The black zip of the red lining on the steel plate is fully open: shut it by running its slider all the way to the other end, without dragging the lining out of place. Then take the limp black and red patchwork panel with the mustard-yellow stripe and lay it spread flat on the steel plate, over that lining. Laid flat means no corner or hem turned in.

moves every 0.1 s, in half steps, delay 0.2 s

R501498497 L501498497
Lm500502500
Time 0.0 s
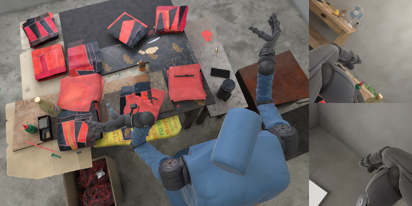C569 R624702425453488587588490546096t517487622i529606624m506607625r482607621e650782354 L434721322423519561562500578096t517513622i529394624m506393625r482393621e473787297

Lm500519499r501511502
Lm500544486r504542495
Li500501500m500554464r505563468
Lm500540458r503550450
Lm500517470r501522458
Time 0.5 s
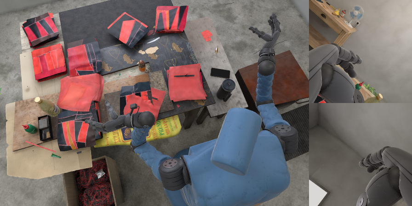C569 R624702425453488587588490546096t517487622i529606624m506607625r482607621e650782354 L434721322423519561562500578079t517513622i529395624m506439608r486439613e473787297

hold
Lm500501494r500501493
Lm500500496r500499495
Rt507504501i500503499m500501500
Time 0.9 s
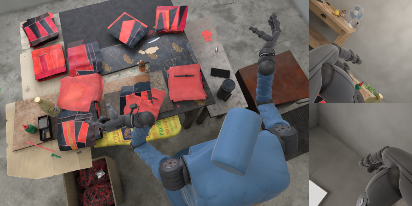C569 R624702425453488587588490546096t517487622i529606624m506607625r482607621e650782354 L434721322423519561562500578070t517513622i529395624m506456578r487461571e473787297

Rt537526501i501512494m500509498r500504499
Rt558556488i503527483m500525493r499513495
Rt549580467i504531477m500533487r497527485
Rt509586454i503523481m500529484r497530480
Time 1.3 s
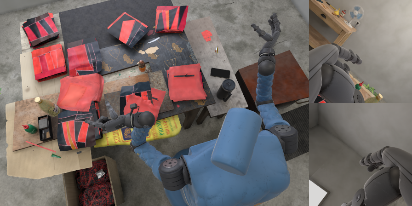C569 R624702425453488587588490546089t556512622i530617618m506619622r481612619e650782354 L434721322423519561562500578070t517513622i529395624m506456575r487460567e473787297

Rt482562464m500520485
Rt483528484m500509491
Rt490507498i500502498m500501498
Rt496492508i498480515m500474517r501492507
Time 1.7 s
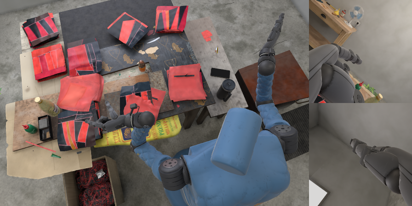C569 R624702425453488587588490546029t566599576i533637603m506651604r478642600e650782354 L434721322423519561562500578070t517513622i529395624m506456575r487460567e473787297

Rt490478513i494446526m500429518r505452520
Rt480465510i492424519m500404483r508411500
Rt468458500i494439505m500427454r507415461
R501496497t472467494i497466497m500469456r503453449
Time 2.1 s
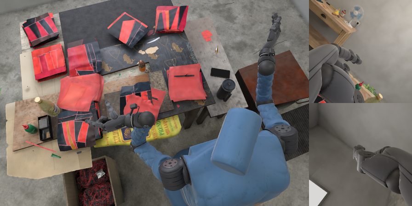C569 R624702425453488587588490546000t553579588i527586628m506575619r484588619e650782354 L434721322423519561562500578070t517513622i529395624m506456575r487460567e473787297

Rt482479493m500494480
Rt489491494i500497499m500499494
Rt491497495i500503501r500499497 Li500501501
R492504493500498496500t492497496i500504501 L500500513492504502500t500494502i499511502e514506507
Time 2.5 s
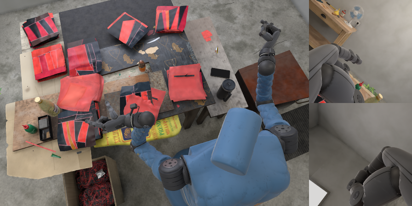C569 R624702425453488587588490546000t534546586i523543622m506544576r487541568e650782354 L434721322423519561562500578070t517513622i529395624m506456575r487460567e473787297

R477516484499496489500i500499500r500500499 L497504537481512502500t500489502i498516500e534512517
R459532475500494482500t499499498 L496510562466522503500t500488501i499513498e552514526
R444542466501494478500t497500498i500499500 L494514580455528503500t500489499i499510492e551508529
R436548464499492474500i500499500 L498520589449532504500t500490494i499511486e523502516
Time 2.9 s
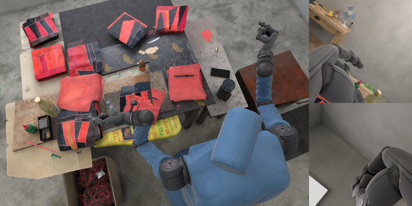C569 R619706422450492586586483549000t526544582i524548624m506544575r487540567e651784351 L433723330429528564569512571052t517502624i527411624m506456575r487460567e479789301

R433550461498490472500t499501499 L502526590447536505500t500488486i499511487
R432550459500490471500 L511534583450540506500t500489486i499510493
R432552459500490471500e507520477 L518540576452544505500t500490490i499510498
R430552460500490471500e506516480 L522546571453544502500t500490496i499511500
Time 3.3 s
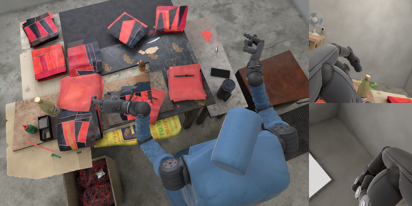C569 R604718414444503583577467554000t524544581i523547624m506544575r487540567e652790346 L434730350445551566583537541029t517487612i527425609m506456575r487460567e481789303

R431552462500490471500e500514482 L523548569453544502500t500490499i499505500
R431552462500490471500e495514485 L525550568453546502500t500491500i500502500
R430550460500490471500e492512488 L528550564453546502500t501497498i500505497m500500498r500500499
R430550460498490472500e487510491 L531552556454546502500t500503499i500503499m500500499r500500499
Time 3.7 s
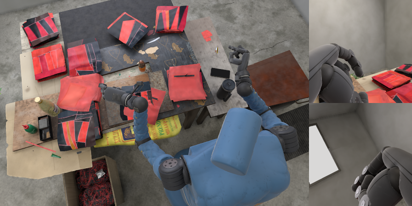C569 R589730406441516579565451559000t524544581i523547624m506544575r487540567e652793341 L440742366464573558589546497013t517475608i526434609m506456575r487460567e478788302

R432550459498490472500e484510490 L534556544458548500500t500499500r500499500
R430552460500490471500e481510491 L537560531459550497500i500499501m500500501r500500501
R430552460500490471500e478510495 L540562523459552497500e481494491
R431552462497490470500e473508495 L543564522459552497500t500497499i500503499r500501500e473490490
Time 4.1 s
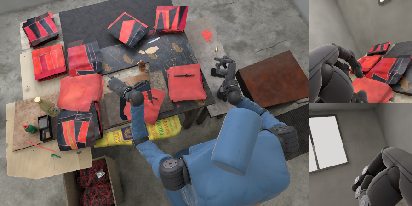C569 R573742397440530575549439563000t524544581i523547624m506544575r487540567e648796339 L447755376482590540579538452010t518474608i525437608m506456574r487459567e476786301

R431552462497490470500e470506497 L542564520459552497500t501491496i499510495m500500497r500500497
R430550460500490471500e470506497 L544560514463552496500t500498500i500502500m500501500r500500499
R431552462500490471500e465506496 L544556508466554494500i500496502m500500501r500500501
R431550462498490472500e461506496 L544550499470558492500t499503502
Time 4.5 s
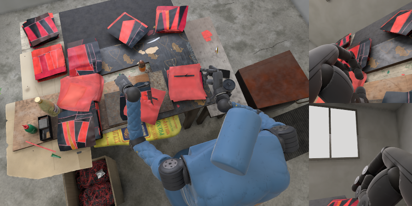C569 R558755389444544570530431566000t524544581i523547624m506544575r487540567e641798338 L457770379495599516553516417001t518467606i525443606m506456573r487460565e472784300

R430550460498490472500e459504497 L545544492475558490500
R430552460500490471500e458502495 L548542489478558486500
R430552460500490471500e455500494 L547542487478560486500e488490499
R430552460498490472500e453500494 L546536485482560484500e467478491
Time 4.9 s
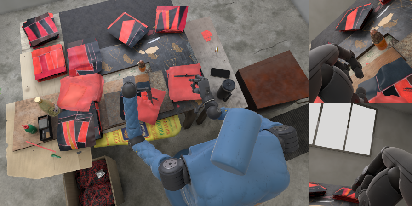C569 R542767381450556566509427568000t524544581i523547624m506544575r487540567e632799337 L467781378505600495513495401007t517470608i525437609m506456575r487460567e471784301

R430552460498490472500e450498493 L542528482487560482500e457472483
R430552460498490472500e448496493 L541520479493558477500e462474485
R430550460498490472500 L538512478498558472500e470478488
R431550462498490472500 L536510478501554473500e483486497
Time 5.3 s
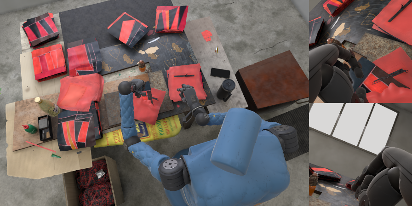C569 R527780372458566562489428569000t524544581i523547624m506544575r487540567e621799335 L477788374512597481466486407007t517470608i525437609m506456575r487460567e463779297

R435548464499490474500e448474516 L535512481500548476500e496492506
R446544475499492478500e457460536 L535520490499534483500e502494508
R460538490499494485500e467462533 L530528503499520489500e505498506
R472534502499496489500e479472525 L527532510
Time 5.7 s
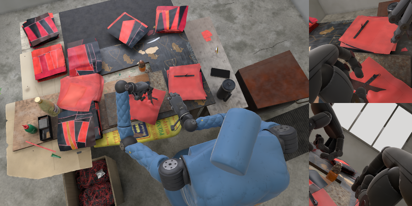C569 R513791365468574560471432568000t524544581i523547624m506544575r487540567e609794337 L484792370521594475434494425007t517470608i525437609m506456575r487460567e461777297

R479530512e485474525 L526534512501502497500
R485526520e492474526 L524534513
R489526523e496480520 L522532514500500500500
R492522521 L521528512
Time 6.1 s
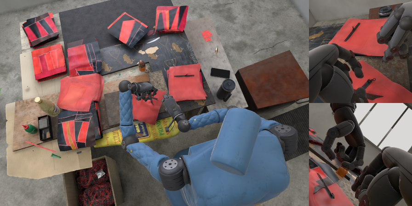C569 R507798367471575559467434567000t524544581i523547624m506544575r487540567e606788342 L490800373523594474431496428007t517470608i525437609m506456575r487460567e464779298

R492518517 L518522509
R496510511 L511512504
L504504500
hold
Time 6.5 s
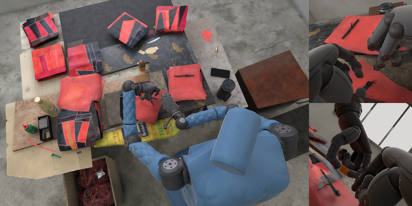C569 R505803372471575559467434568000t524544581i523547624m506544575r487540567e605787343 L493805375523594473431496428007t517470608i525437609m506456575r487460567e467780300

R502498499
hold
hold
hold
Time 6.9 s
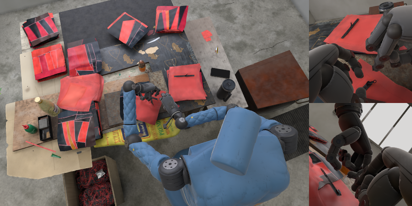C569 R505803372471575559467434568000t524544581i523547624m506544575r487540567e605787343 L493805376523594474431496428007t517470608i525437609m506456575r487460567e467780300

R504496498 L504496498
R503494496 L504492498
R504494498
L503494496
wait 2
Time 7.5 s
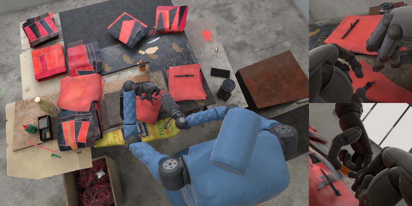C569 R505803372471575559467434568000t524544581i523547624m506544575r487540567e605787343 L493805375523594474431496428007t517470608i525437609m506456575r487460567e467780300

R503498496
R505510496
R506522495499500498500
R505526496
R504526498
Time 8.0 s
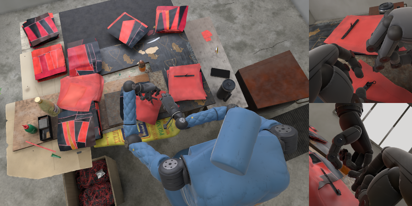C569 R506805371471575559467434568000t524544581i523547624m506544575r487540567e606788342 L493805375523594474431496428007t517470608i525437609m506456575r487460567e467781299

R504528498
R504528498
R502524499
R501522497
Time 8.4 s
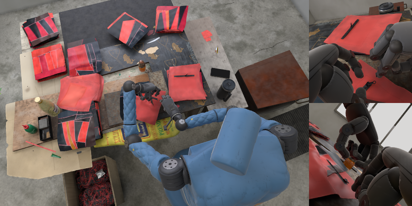C569 R506811371471576559466435568000t524544581i523547624m506544575r487540567e606790340 L493805375523594474431496428007t517470608i525437609m506456575r487460567e467780299

hold
R504516500
R504514503i500495498
R504512503i499494498
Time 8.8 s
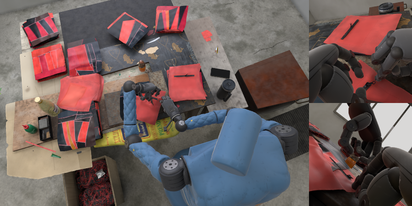C569 R506812370470575559467434567000t524544580i524551625m506544575r487540567e606790340 L493805375522594474431496428007t517470608i525437609m506456575r487460567e467780300

hold
Ri500494498
Ri499493497
Ri499492497
R504512500i499491497 L504500498
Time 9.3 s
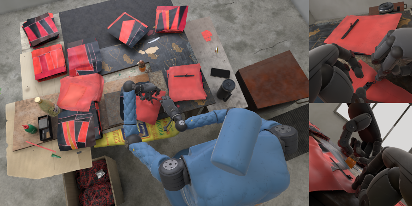C569 R506812371470575559467434567000t524544580i524550625m506544575r487540567e606790340 L493805375523594474431496428007t517470608i525437609m506456575r487460567e467780300

Ri499490496 L510508498500498500500
R504510500 L520518495500496500500
L523522493501496502500
Ri499492497 L522522494501496502500
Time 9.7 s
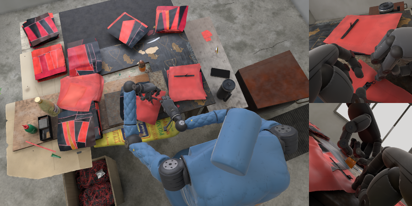C569 R506812371470575559467434567000t524544580i524549624m506544575r487540567e606790340 L494806375523594474432496427007t517470608i525437609m506456575r487460567e467782298

L514518498
R504510500i499492497 L508516498
Ri499490496 L504514498
L503512496
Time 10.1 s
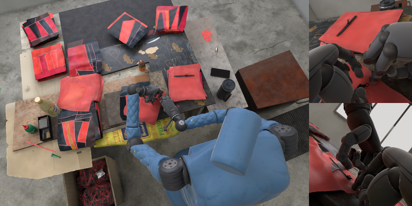C569 R506812371470575559467434567000t524544580i524549624m506544575r487540567e606790340 L498811374523594475433496425007t517470608i525437609m506456575r487460567e469785297

L501506497
Ri499490495
Ri499489495 L502498499498498501500
R505510497
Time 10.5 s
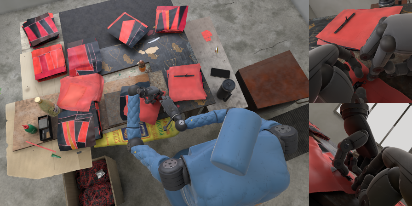C569 R505812371470575559467434567000t524544580i524548624m506544575r487540567e606790340 L498814374523594475433496426007t517470608i525437609m506456575r487460567e469785296

L502496499500500500500
Lt500496500i500502500
Ri499490496 Lt500494500i499505500
hold
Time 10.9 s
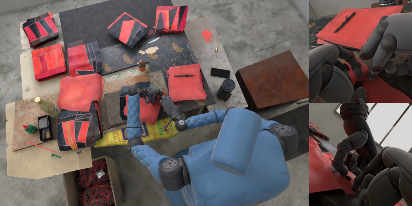C569 R506812371470575559467434567000t524544580i523547624m506544575r487540567e606790340 L498814374523594474434496425006t517470608i525437609m506456575r487460567e469785296

Li499505500
Lt500498500i499505500
Lt500498500i499505500
Lt500497500i500505500
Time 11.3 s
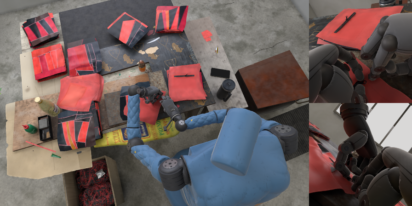C569 R506812371470575559467434567000t524544580i523547624m506544575r487540567e606790340 L498814374523594474434496425000t517464608i525444609m506456575r487460567e469785296

Lt500496500i500504500
Lt500500499i500501499
Lt501497498i500502498m500500498r500500498
Lt501495496i500505496m500500497r500500497
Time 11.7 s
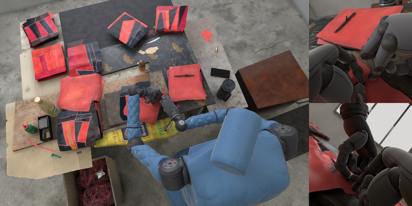C569 R506812371470575559467434567000t524544581i523547624m506544575r487540567e606790340 L498814374523594474434496425000t517463608i524448609m506456575r487460567e469785296

Ri499491496 Lt501494496m500500497r500500497
Lt501493497i499506497m500500497r500500497
Lm500500497r500500497
Ri499492497 Lm500500497r500500497
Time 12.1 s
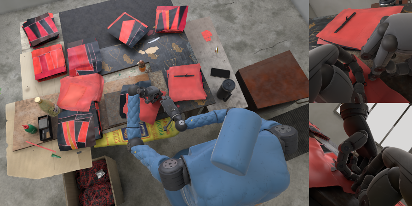C569 R506812371470575559467434567000t524543581i523547624m506544575r487540567e606790340 L498814374523594474434496425000t517462606i524448608m506456571r487460563e469785296

Rt500501500 Li499506496m500500497r500500497
hold
Ri499491496 Lm500500497r500499497
hold
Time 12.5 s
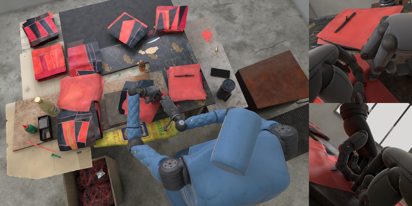C569 R506812371470575559467434567000t524544581i523547624m506544575r487540567e606790340 L498814374523594474434496425000t517461606i524449609m506456568r487460560e469785296

Lm500500497
L496498502r500499499
L488496503m500499498
L485496505r500499499
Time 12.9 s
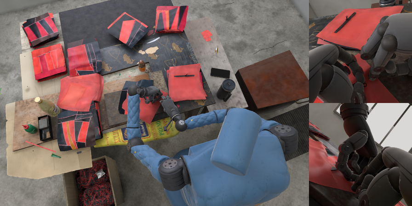C569 R506812371470575559467434567000t524544581i523547624m506544575r487540567e606790340 L498814374523594474434496425000t517461606i524449609m506456564r487459557e469785296

L485496505
Ri499492496 L480496505
L475496507
Ri499491496 L471494509t501494497i499507496r500499500
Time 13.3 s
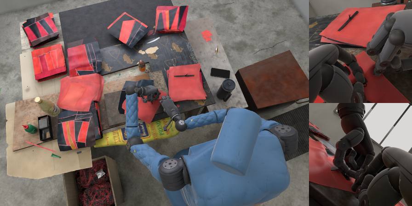C569 R506812371470575559467434567000t524544581i523547624m506544575r487540567e606790340 L494813376523594474434496425000t517460606i524449609m506455563r486458557e468784298

L469494510t501495498i499506497
L465496510t501498499i500503498m500501502r500500501
Ri499490496 L461498512m500501503r500501503
L461498512
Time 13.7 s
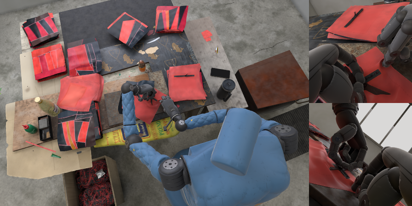C569 R506812371470575559467434567000t524544581i523547624m506544575r487540567e606790340 L486813378523594474434496425000t517460607i524449609m506455564r486457557e467780300

Ri499491496 L462496513
L462496513t501496498i500505497
L463496511m500500499r500500499
L463496511t501497499i500504498
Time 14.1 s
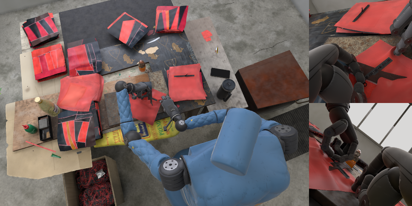C569 R506812371470575559467434567000t524544581i523547624m506544575r487540567e606790340 L478813381523594474434496425000t517461607i524448609m506456566r487458559e466775304

L463496511i500505497
L469498510i500504497r500500499
L476496509t500496498i499506497
L481496507i500505497m500499499
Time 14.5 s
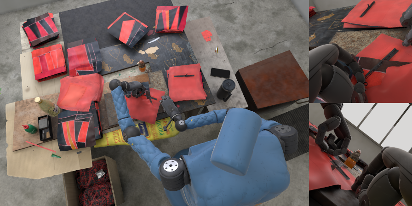C569 R505812371470575559467434567000t524544581i523547624m506544575r487540567e606790340 L470813384523594474434496425000t518461608i524448610m506456565r487458558e466770309

L482496504
L489496501t500495498i499507496
L497496499i499507496r500499499
R506512499 L504498498t501498500i500503498
